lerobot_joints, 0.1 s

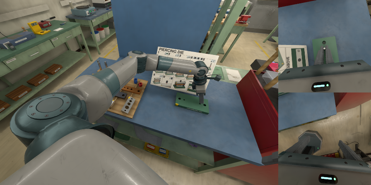R joints 67 54 -49 134 -85 115 -104, 439 -284 233, 0 0 -100, 0 -100 0, 128. L joints 75 25 -86 80 -97 61 -14, 724 31 59, 16 -39 -91, -92 -38 0, 9. Torso joints 739. Base. Head 42 48. Camera 114 51 642, 49 45 -75, 67 -74 0
{"right_j1.pos": 67.1, "right_j2.pos": 53.6, "right_j3.pos": -48.9, "right_j4.pos": 133.6, "right_j5.pos": -84.6, "right_j6.pos": 115.2, "right_j7.pos": -103.7, "right_grip.pos": 100, "left_j1.pos": 75.3, "left_j2.pos": 24.5, "left_j3.pos": -86.5, "left_j4.pos": 79.5, "left_j5.pos": -96.9, "left_j6.pos": 60.8, "left_j7.pos": -14.1, "left_grip.pos": 7, "t1.pos": 738.9, "forward.pos": 0.0, "left.pos": 0.0, "turn_left.pos": 0.0, "pan.pos": 42.1, "tilt.pos": 48.4}

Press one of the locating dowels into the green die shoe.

{"right_j1.pos": 67.0, "right_j2.pos": 53.6, "right_j3.pos": -48.9, "right_j4.pos": 133.6, "right_j5.pos": -84.7, "right_j6.pos": 115.2, "right_j7.pos": -103.7, "right_grip.pos": 100, "left_j1.pos": 74.6, "left_j2.pos": 24.6, "left_j3.pos": -86.4, "left_j4.pos": 79.1, "left_j5.pos": -96.9, "left_j6.pos": 60.1, "left_j7.pos": -14.7, "left_grip.pos": 0, "t1.pos": 738.9, "forward.pos": 0.0, "left.pos": 0.0, "turn_left.pos": 0.0, "pan.pos": 42.0, "tilt.pos": 48.4}
